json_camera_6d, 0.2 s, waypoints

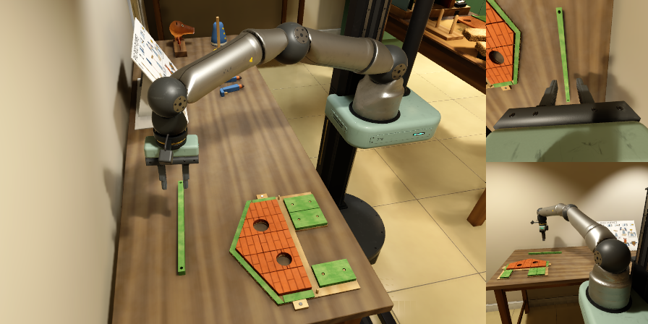R -159 48 800, -6 78 63, -99 4 -15, 37. Base. Camera 690, 0 -77 -63
{"arm": {"position": [-0.159, 0.048, 0.800], "rotation": [0.146, 0.630, -0.763, -0.987, 0.043, -0.153], "gripper": 0.037}, "base": [0.000, 0.000, 0.000]}

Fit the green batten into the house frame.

{"arm": {"position": [-0.159, 0.094, 0.838], "rotation": [0.132, 0.625, -0.769, -0.989, 0.034, -0.142], "gripper": 0.037}, "base": [-0.001, 0.000, 0.000]}
